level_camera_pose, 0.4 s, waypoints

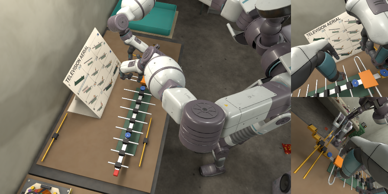R 6 932 923, -5 98 -18, 98 0 -22, 38, tips 22 18 153, 22 98 154, 9 54 92. L -34 928 805, 3 99 13, 98 -1 -18, 38, tips 21 -17 153, 21 -98 155, 9 -54 92. Base. Camera 1119, 4 80 59, 100 -5 0
R501733481495598482598500478038t500500500i500500500m500500500 L492732451503599513598499482038t500500500i500500500m500500500 B500500500

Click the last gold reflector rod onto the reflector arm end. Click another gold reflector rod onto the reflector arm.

R506735445480594471583500445038 L464734428497598520599500514038m500500499
